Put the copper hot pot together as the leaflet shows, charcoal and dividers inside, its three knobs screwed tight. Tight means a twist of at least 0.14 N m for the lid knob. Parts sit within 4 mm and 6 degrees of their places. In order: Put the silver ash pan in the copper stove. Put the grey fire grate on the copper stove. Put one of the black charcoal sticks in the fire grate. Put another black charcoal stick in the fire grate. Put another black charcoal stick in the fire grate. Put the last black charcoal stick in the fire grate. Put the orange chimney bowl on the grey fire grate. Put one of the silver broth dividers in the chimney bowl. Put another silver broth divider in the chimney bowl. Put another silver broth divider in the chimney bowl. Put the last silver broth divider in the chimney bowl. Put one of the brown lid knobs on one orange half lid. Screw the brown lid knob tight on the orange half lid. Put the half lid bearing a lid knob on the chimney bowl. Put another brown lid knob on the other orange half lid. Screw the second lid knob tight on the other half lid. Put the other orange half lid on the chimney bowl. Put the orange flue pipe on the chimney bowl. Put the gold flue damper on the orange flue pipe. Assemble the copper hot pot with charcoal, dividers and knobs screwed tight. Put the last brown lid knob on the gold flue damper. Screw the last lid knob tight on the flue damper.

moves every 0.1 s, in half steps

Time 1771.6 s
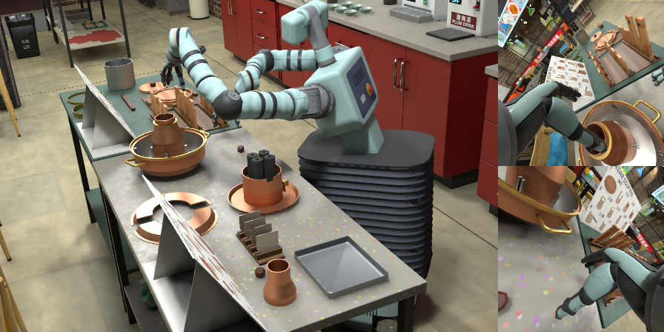C526 R463714783500600500405500533081t513489603i518589604m504590605e506672847 L424660748501600500564500423081t513511603i518411604m503410606e474656679

hold
hold
hold
hold
hold
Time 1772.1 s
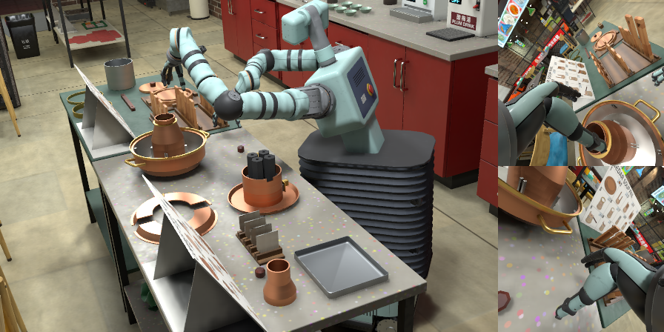C526 R464714782500600500405500532081t513489603i518589604m504590605e506672847 L424660747501600500564500423081t513511603i518411604m503410606e474656679

hold
hold
hold
hold
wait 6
B498502500
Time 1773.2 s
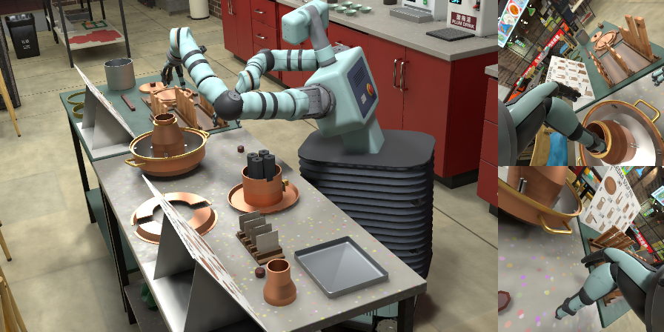C526 R464714782500600500405500532081t513489603i518589604m504590605e506672847 L424660747501600500564500423081t513511603i518411604m503410606e474656679

B490509500
B479517501
B473522501
B476520501
B486512501
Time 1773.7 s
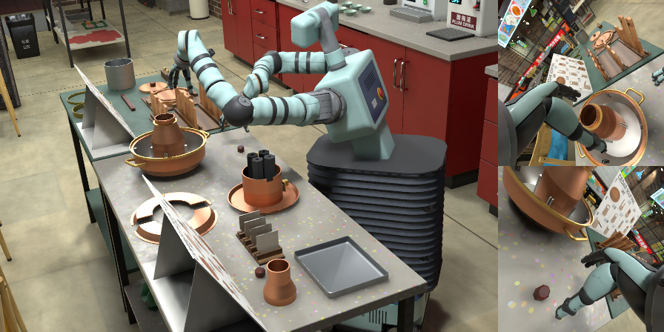C526 R471713767499600501405499532081t513489603i518589604m504590605e512672835 L432659732500600501565501424081t513511603i518411604m503410606e481656666

hold
hold
hold
hold
hold
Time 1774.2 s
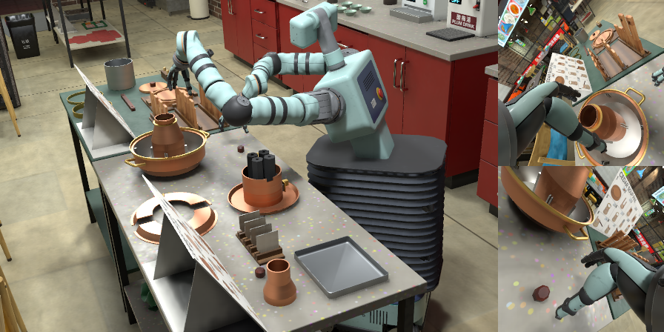C526 R470714769500600500405500532081t513489603i518589604m504590605e513672834 L431660734500600501565500424081t513511603i518411604m503410606e481656665

hold
hold
hold
hold
hold
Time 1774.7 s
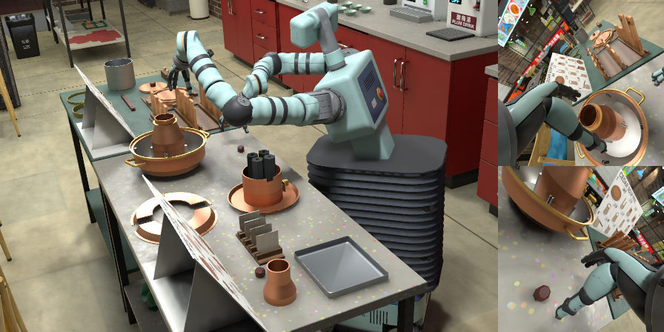C526 R470714769500600500405500532081t513489603i518589604m504590605e513672834 L431660734501600500565500424081t513511603i518411604m503410606e481656665

hold
hold
hold
B505495500
B515485500
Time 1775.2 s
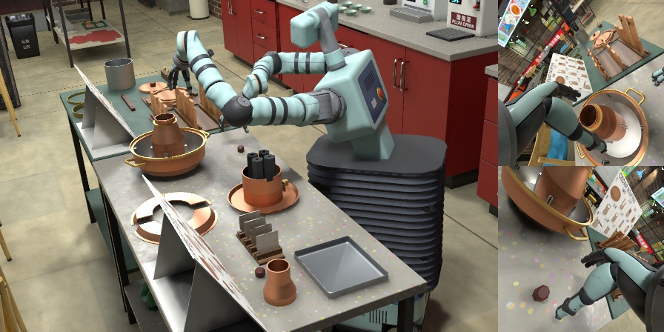C526 R470714770500600500405500532081t513489603i518589604m504590605e512672835 L431660734500600501565501424081t513511603i518411604m503410606e480656666

B524478500
B526476500
B519481500
B508492500
hold
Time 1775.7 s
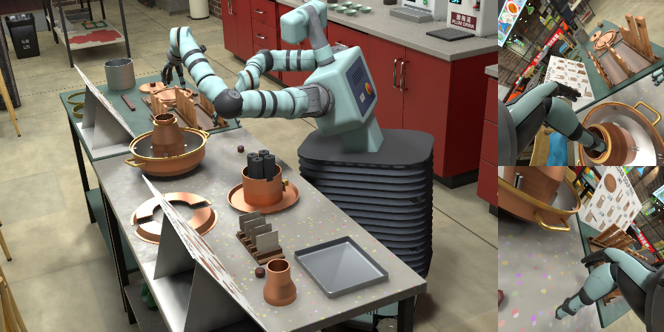C526 R464714784500600499405500532081t513489603i518589604m504590605e506672847 L425660749501600500565499424081t513511603i518411604m503410606e475656679

hold
hold
hold
hold
hold
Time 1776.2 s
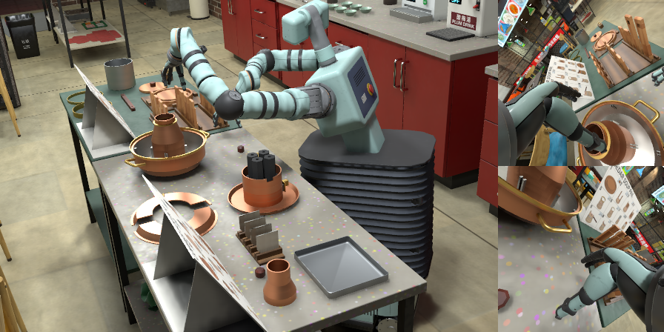C526 R464714783500600500405500532081t513489603i518589604m504590605e507672848 L425660748501600500565500424081t513511603i518411604m503410606e475656679

hold
hold
hold
hold
hold
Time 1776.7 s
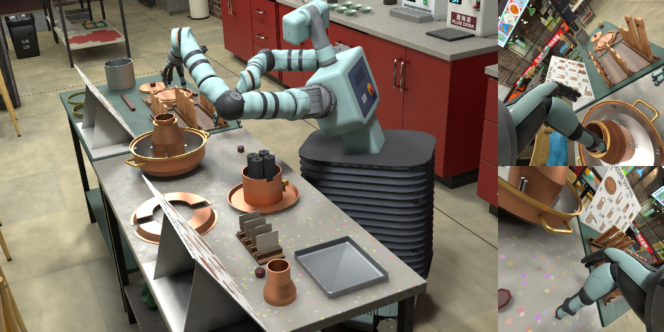C526 R464714783500600500405500532081t513489603i518589604m504590605e507672847 L425660747501600500565500424081t513511603i518411604m503410606e475656679

hold
hold
hold
hold
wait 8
B496505500
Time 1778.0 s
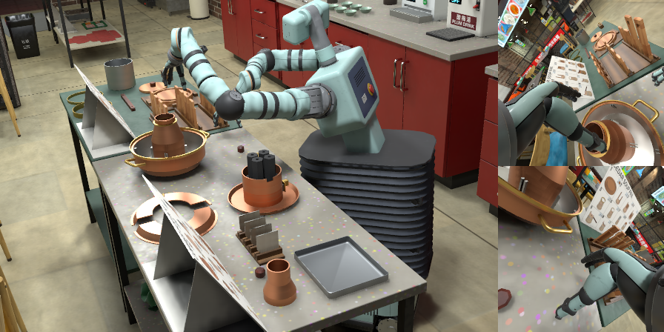C526 R464714782500600500405500532081t513489603i518589604m504590605e507672847 L425660747501600501565500424081t513511603i518411604m503410606e475656679

B487514499
B479523499
B478525499
B484519499
hold
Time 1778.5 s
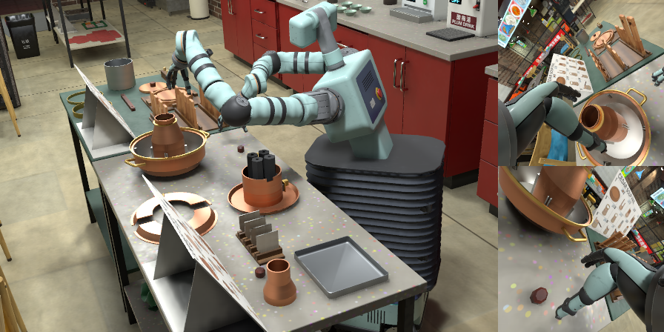C526 R469713769500600501405499532081t513489603i518589604m504590605e511672834 L430659734500600501564501423081t513511603i518411604m503410606e479656666

hold
hold
hold
hold
hold
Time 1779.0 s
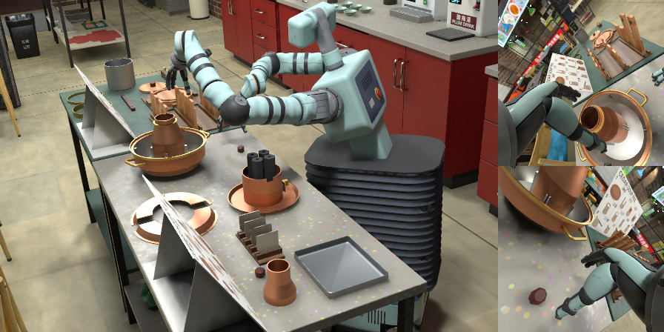C526 R469714770500600500405500532081t513489603i518589604m504590605e511672834 L430660735500600501564500423081t513511603i518411604m503410606e479656666

hold
hold
hold
hold
hold
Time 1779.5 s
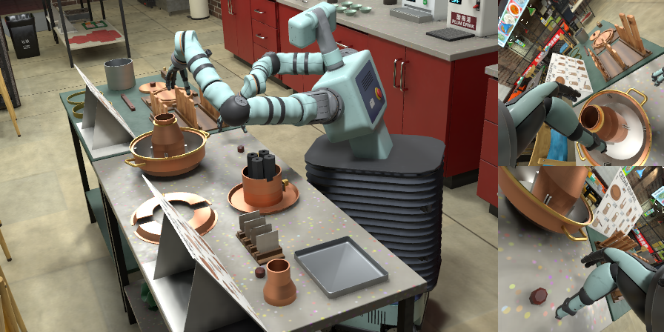C526 R469714770500600500405500533081t513489603i518589604m504590605e511672834 L429660735501600500564500423081t513511603i518411604m503410606e479656666

hold
hold
B503497500
B511488500
B521478500
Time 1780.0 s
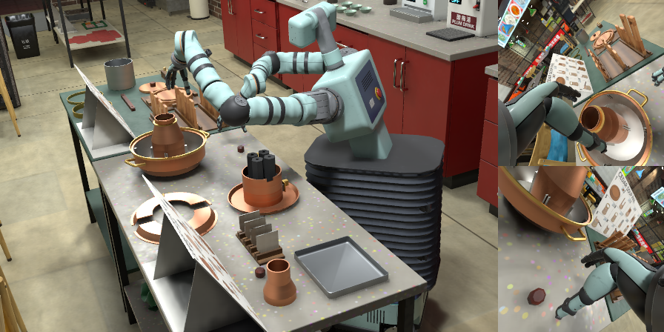C526 R468714771500600501405500532081t513489603i518589604m504590605e510672838 L429660736500600501564501423081t513511603i518411604m503410606e478656669

B525474500
B521478500
B511488500
hold
hold
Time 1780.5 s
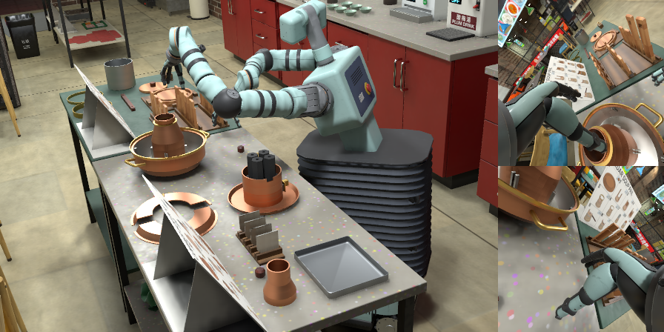C526 R463714785500600499405500532081t513489603i518589604m504590605e506672849 L424660750500600500564500423081t513511603i518411604m503410606e474656680

hold
hold
hold
hold
hold
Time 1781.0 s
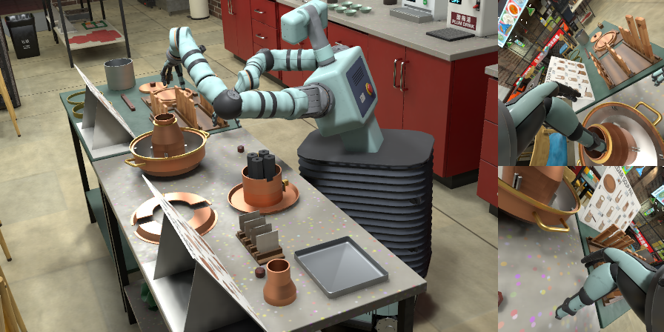C526 R463714785500600500405500533081t513489603i518589604m504590605e506672849 L424660750501600500564500423081t513511603i518411604m503410606e474656680

hold
hold
hold
hold
hold
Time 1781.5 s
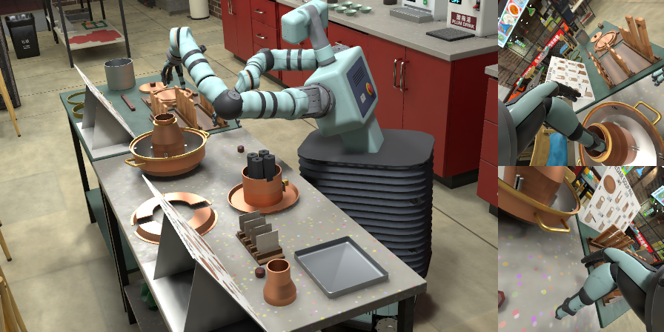C526 R464714784500600500405500532081t513489603i518589604m504590605e506672849 L424660749501600500564500423081t513511603i518411604m503410606e474656680

hold
hold
hold
hold
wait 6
B499501500
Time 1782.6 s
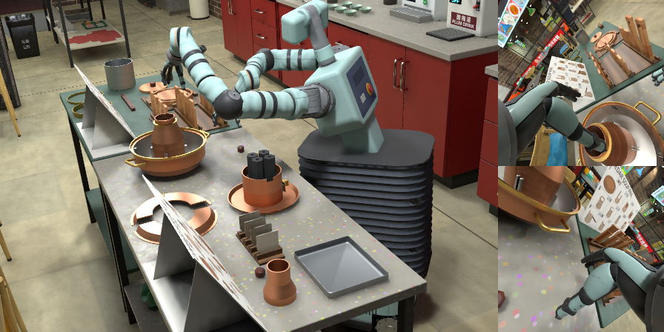C526 R464714784500600500405500532081t513489603i518589604m504590605e506672849 L424660749501600501564500423081t513511603i518411604m503410606e474656680

B491508500
B481518500
B475525500
B475524501
B482516501
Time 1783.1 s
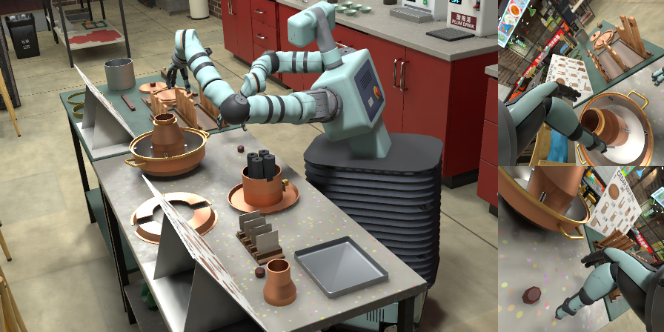C526 R469714773500600500405500532081t513489603i518589604m504590605e511672836 L429660737500600501564500423081t513511603i518411604m503410606e479656667

hold
hold
hold
hold
hold
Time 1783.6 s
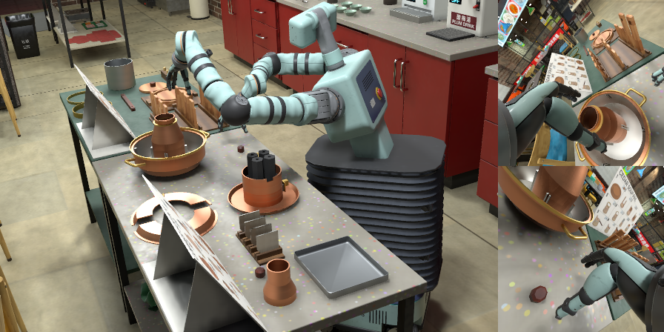C526 R469715771500600499405501532081t513489603i518589604m504590605e512672834 L430661736501600500564499423081t513511603i518411604m503410606e480656666

hold
hold
hold
hold
hold
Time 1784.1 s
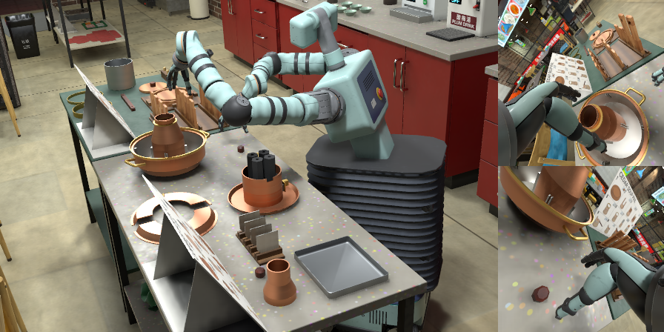C526 R470714769500600500405500532081t513489603i518589604m504590605e512672834 L431660734501600500564500424081t513511603i518411604m503410606e480656666

hold
hold
hold
B503498500
B511490499
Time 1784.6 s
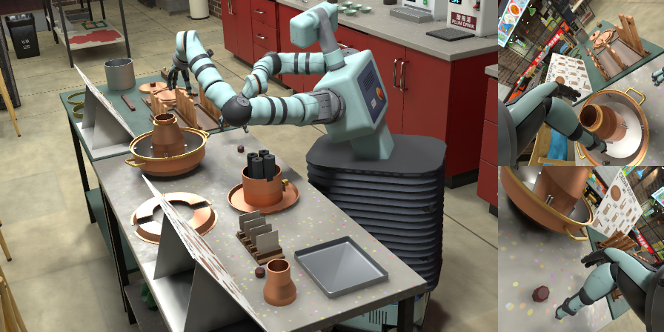C526 R470714769500600500405500532081t513489603i518589604m504590605e512672835 L431660734500600501564500424081t513511603i518411604m503410606e480656666

B520481499
B525476499
B523479498
B513488499
hold
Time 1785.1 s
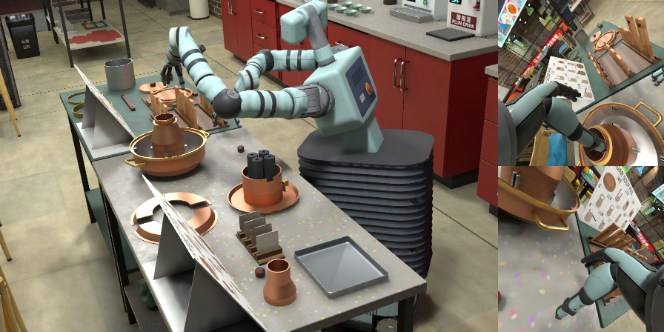C526 R463715785501600499406501533081t513489603i518589604m504590605e506672848 L424661751501600500564499423081t513511603i518411604m503410606e474656680

hold
hold
hold
hold
hold
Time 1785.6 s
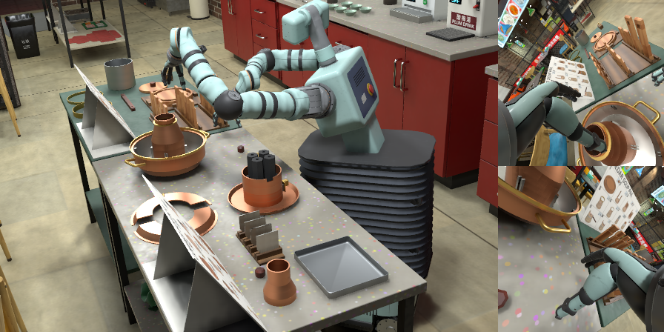C526 R464714784500600500406500533081t513489603i518589604m504590605e507672848 L424660749501600500564500423081t513511603i518411604m503410606e474656680

hold
hold
hold
hold
hold
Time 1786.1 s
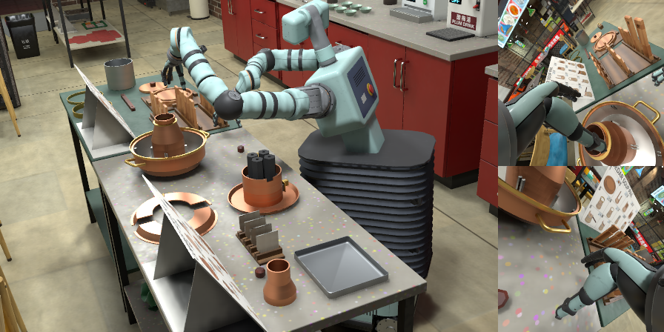C526 R464714783500600500405500533081t513489603i518589604m504590605e507672848 L425660748501600501564500423081t513511603i518411604m503410606e474656680

hold
hold
hold
hold
hold
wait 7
